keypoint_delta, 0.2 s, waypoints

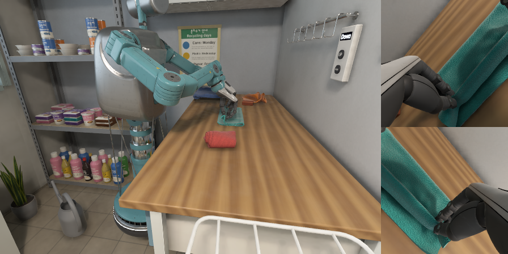R 168 285 894, -10 99 1, 99 10 -5, 0, tips 14 37 125, 22 50 126, 4 51 125. L 202 285 1087, -10 99 3, -94 -11 32, 0, tips 15 -35 126, 21 -50 125, 5 -48 125. Base. Camera 1163, -1 36 93, 100 2 0

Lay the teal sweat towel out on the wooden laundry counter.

R506503500496500499496500499t506537481i496475486m501488493 L507503498496500501496500501t505460480i497523487m500512493 B500500500
